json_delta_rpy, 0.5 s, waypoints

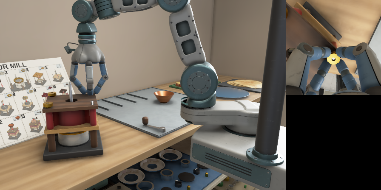R 491 317 183, 0 0 -100, -53 -85 0, 22, tips 0 -20 157, 21 0 157, 0 21 158, -20 0 157. Base. Camera -265 817 397, 68 -69 -26, -71 -70 0

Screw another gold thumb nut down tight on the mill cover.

{"arm": {"position": {"x": 0.6, "y": 0.0, "z": 0.4}, "rotation": {"roll": 0.0, "pitch": -0.1, "yaw": 42.1}, "grip": 0.19, "thumb": {"thumb_x": 0.0, "thumb_y": -5.4, "thumb_z": 0.1}, "index": {"index_x": 4.4, "index_y": 0.0, "index_z": 0.1}, "middle": {"middle_x": 0.0, "middle_y": 5.0, "middle_z": 0.1}, "ring": {"ring_x": -5.3, "ring_y": 0.0, "ring_z": 0.1}}}
